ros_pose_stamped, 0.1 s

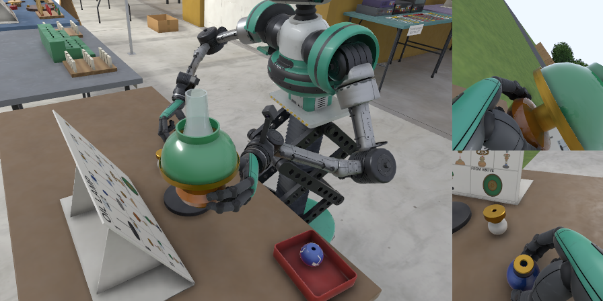R 479 -51 34, -10 58 -81, 99 17 -1, 43, tips 15 15 124, 24 72 125, 6 74 125, -10 40 60, -21 40 54. L 564 456 243, 100 0 5, 0 -100 4, 80, tips 13 3 125, 23 -91 126, 5 -93 125, -8 -30 78, -22 -42 51. Base. Camera 726 886 618, -35 -76 -55, -92 39 5
right_pose: {position: {x: 0.4786, y: -0.0514, z: 0.0344}, orientation: {x: -0.615, y: -0.727, z: -0.196, w: 0.237}}
right_gripper: {position: 0.0427}
right_thumb: {thumb_x: 0.0148, thumb_y: 0.0151, thumb_z: 0.1243}
right_index: {index_x: 0.0245, index_y: 0.0721, index_z: 0.1252}
right_middle: {middle_x: 0.0063, middle_y: 0.0735, middle_z: 0.1254}
right_ring: {ring_x: -0.0098, ring_y: 0.0402, ring_z: 0.0597}
right_little: {little_x: -0.0212, little_y: 0.0399, little_z: 0.0537}
left_pose: {position: {x: 0.5638, y: 0.4560, z: 0.2431}, orientation: {x: 0.690, y: 0.015, z: 0.724, w: 0.016}}
left_gripper: {position: 0.0796}
left_thumb: {thumb_x: 0.0129, thumb_y: 0.0026, thumb_z: 0.1252}
left_index: {index_x: 0.0235, index_y: -0.0905, index_z: 0.1260}
left_middle: {middle_x: 0.0049, middle_y: -0.0935, middle_z: 0.1253}
left_ring: {ring_x: -0.0084, ring_y: -0.0305, ring_z: 0.0775}
left_little: {little_x: -0.0221, little_y: -0.0416, little_z: 0.0505}
base: {forward: 0.0000, left: 0.0000, turn_left: 0.000}

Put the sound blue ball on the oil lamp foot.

right_pose: {position: {x: 0.4782, y: -0.0521, z: 0.0491}, orientation: {x: -0.614, y: -0.727, z: -0.197, w: 0.236}}
right_gripper: {position: 0.0277}
right_thumb: {thumb_x: 0.0168, thumb_y: 0.0383, thumb_z: 0.1197}
right_index: {index_x: 0.0229, index_y: 0.0605, index_z: 0.1226}
right_middle: {middle_x: 0.0062, middle_y: 0.0619, middle_z: 0.1222}
right_ring: {ring_x: -0.0098, ring_y: 0.0413, ring_z: 0.0576}
right_little: {little_x: -0.0208, little_y: 0.0401, little_z: 0.0524}
left_pose: {position: {x: 0.5629, y: 0.4556, z: 0.2451}, orientation: {x: 0.689, y: 0.015, z: 0.725, w: 0.016}}
left_gripper: {position: 0.0651}
left_thumb: {thumb_x: 0.0186, thumb_y: -0.0440, thumb_z: 0.1222}
left_index: {index_x: 0.0221, index_y: -0.0691, index_z: 0.1254}
left_middle: {middle_x: 0.0059, middle_y: -0.0695, middle_z: 0.1222}
left_ring: {ring_x: -0.0085, ring_y: -0.0313, ring_z: 0.0799}
left_little: {little_x: -0.0220, little_y: -0.0416, little_z: 0.0505}
